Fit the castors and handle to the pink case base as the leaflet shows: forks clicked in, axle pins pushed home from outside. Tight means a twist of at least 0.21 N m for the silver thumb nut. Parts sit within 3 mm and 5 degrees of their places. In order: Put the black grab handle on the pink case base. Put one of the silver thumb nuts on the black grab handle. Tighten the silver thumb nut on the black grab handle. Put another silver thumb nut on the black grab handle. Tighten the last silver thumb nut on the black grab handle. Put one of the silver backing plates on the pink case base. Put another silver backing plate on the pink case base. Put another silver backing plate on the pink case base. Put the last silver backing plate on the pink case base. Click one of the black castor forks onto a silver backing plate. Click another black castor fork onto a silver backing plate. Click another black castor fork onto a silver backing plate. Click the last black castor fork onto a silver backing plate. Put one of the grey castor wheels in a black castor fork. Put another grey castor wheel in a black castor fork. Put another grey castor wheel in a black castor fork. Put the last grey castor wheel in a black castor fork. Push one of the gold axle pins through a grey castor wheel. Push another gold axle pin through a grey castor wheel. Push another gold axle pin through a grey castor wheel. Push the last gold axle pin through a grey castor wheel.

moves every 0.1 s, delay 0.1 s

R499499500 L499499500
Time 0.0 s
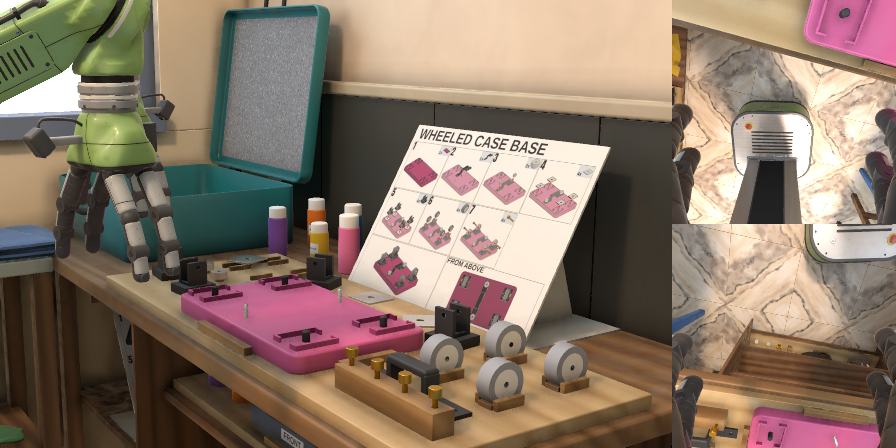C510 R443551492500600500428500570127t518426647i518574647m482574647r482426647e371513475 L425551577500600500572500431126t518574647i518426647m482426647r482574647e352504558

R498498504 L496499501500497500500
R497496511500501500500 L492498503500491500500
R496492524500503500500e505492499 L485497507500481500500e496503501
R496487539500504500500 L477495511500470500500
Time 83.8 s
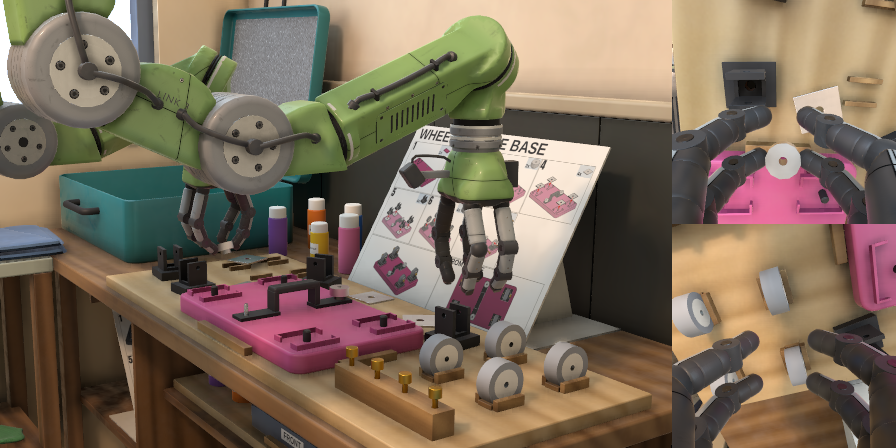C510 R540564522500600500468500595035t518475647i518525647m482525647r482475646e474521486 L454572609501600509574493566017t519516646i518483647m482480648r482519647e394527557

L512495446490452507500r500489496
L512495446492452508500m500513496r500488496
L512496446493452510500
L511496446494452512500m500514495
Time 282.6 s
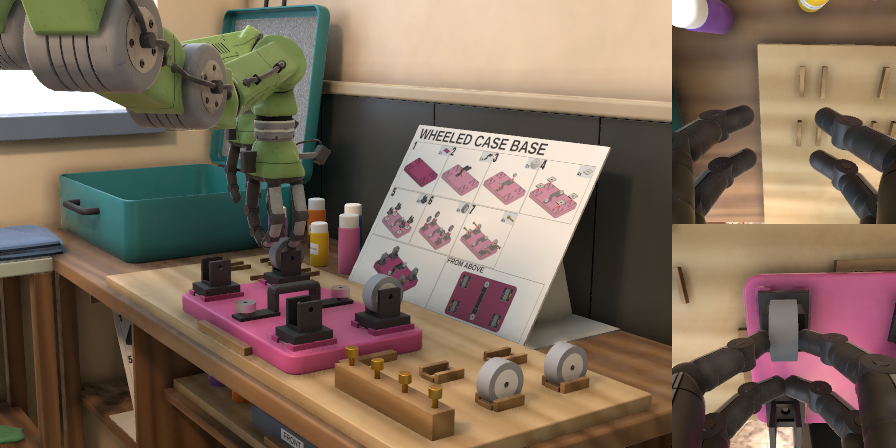C510 R477568597500600500554501416015t518485647i518516647m482506643r482494643e454509522 L462564668500600500554500416043t518530646i518471646m482471646r482529646e419501603

hold
R499499498
hold
Rt500508497i500488496m500497499r500503499
Rt500503499i500496499m500499500r500501500
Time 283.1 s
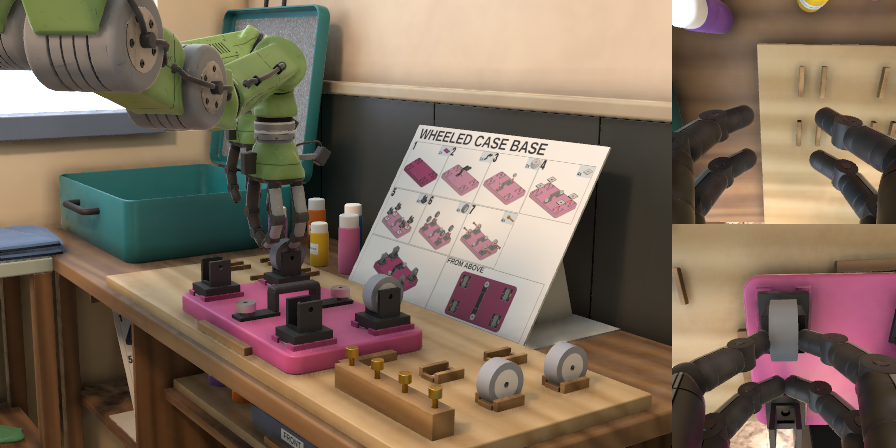C510 R477569597500600501554501416015t518485647i518516647m482506643r482494643e454509522 L462564668500600500554500416043t518530646i518471646m482471646r482529646e419501603

Rt500499500i500501500m500501500r500499500
Rt500499500i500501500m500501500r500499500
Rt500498500i500501500m500502500r500498500
Rt500498500i500502500m500503500r500497500
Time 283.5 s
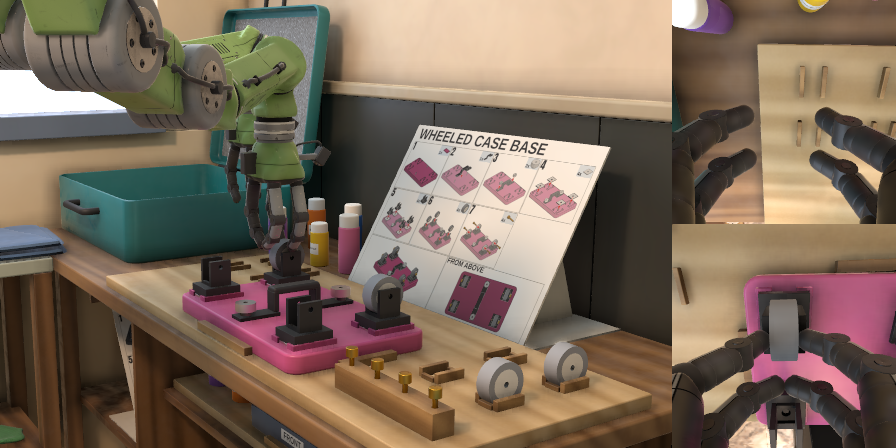C510 R477569597500600501554501416019t518483647i518518647m482508643r482492643e454509522 L462564668500600500554500416043t518530646i518471646m482471646r482529646e419501603

Rt500495500i500505500m500507501r500492501
Rt500495500m500511502r500489502
Ri500503499m500510502r500489502
Rm500508502r500492502
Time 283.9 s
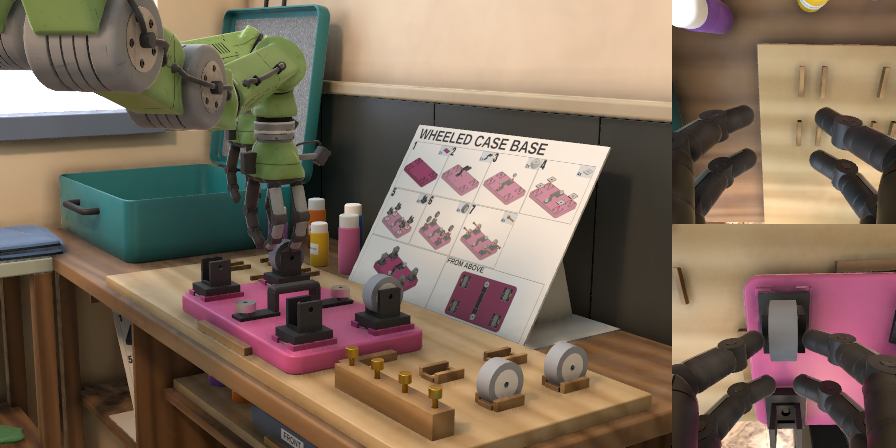C510 R477569597500600501554501416029t518478647i518522647m482516645r482484645e454509522 L462564668500600500554500416043t518530646i518471646m482471646r482529646e419501603

hold
Ri500501500m500503501
R500498498
R500494498r500499500
R500487498500501500500
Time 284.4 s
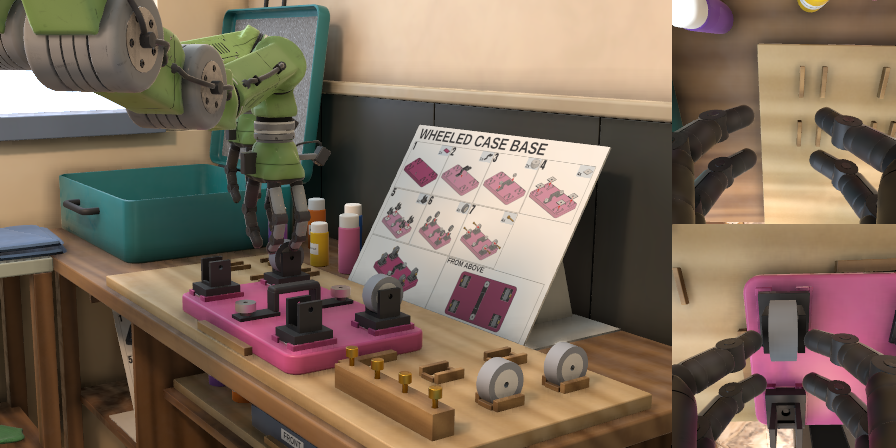C510 R477569597500600501554501416030t518477647i518523646m482522646r482478646e454509522 L462564668500600500554500416043t518530646i518471646m482471646r482529646e419501603

R502477495500503500500
R505471489500508500500
R515475476500520500500
R525485462499533501500
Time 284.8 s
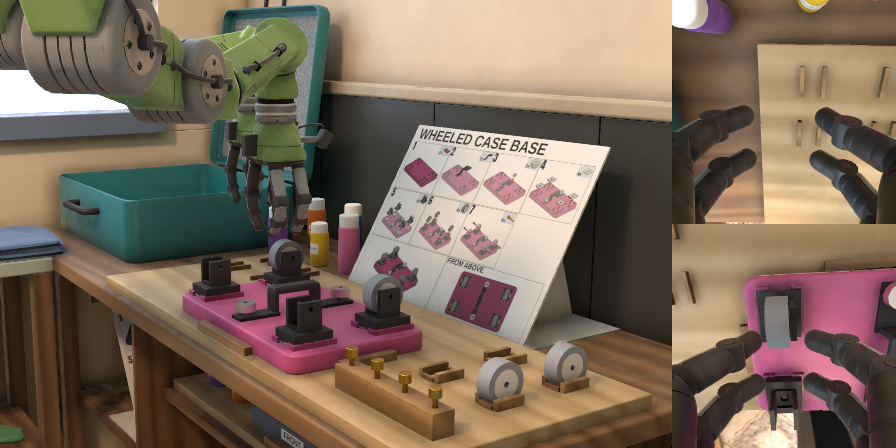C510 R478561595500600501549501413030t518477647i518523646m482522646r482477646e454507521 L462564668500600500554500416043t518530646i518471646m482471646r482529646e419501603

R534496451499542501500
R537502446499547501500
R538504443499550500500
R538504444499550500500
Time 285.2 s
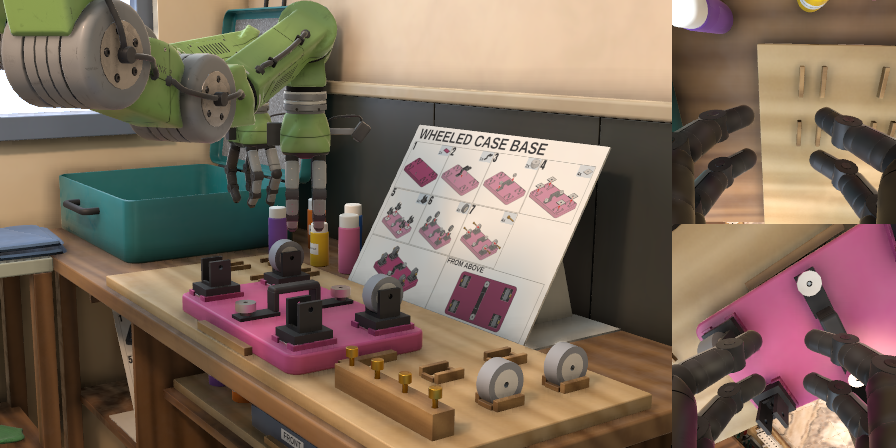C510 R489557581500600501506501400030t518477647i518523646m482522646r482477646e457512509 L462564668500600500554500416043t518530646i518471646m482471646r482529646e419501603

R539504444498550500500
R539505444498550501500
R539504443499550500500
R538505443499550500500
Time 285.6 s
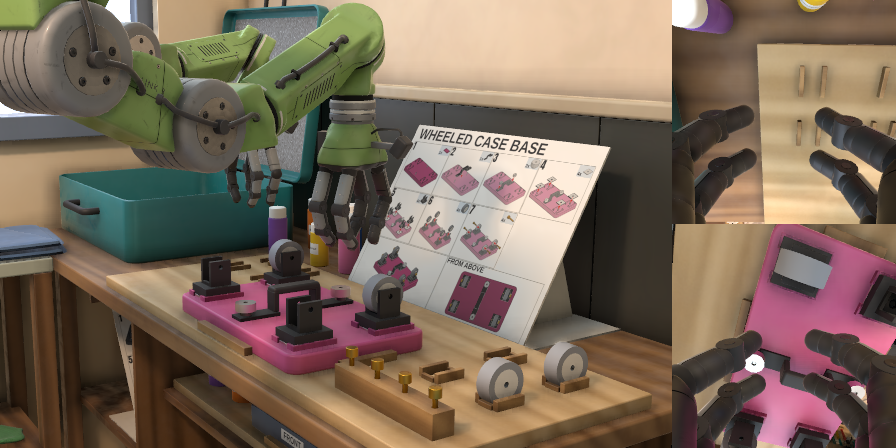C510 R507559556500600501432501426030t518477647i518523646m482522646r482477646e461518497 L462564668500600500554500416043t518530646i518471646m482471646r482529646e419501603

R538505443499550500500
R539504443499550500500
R539504443499549500500
R538504444499549500500
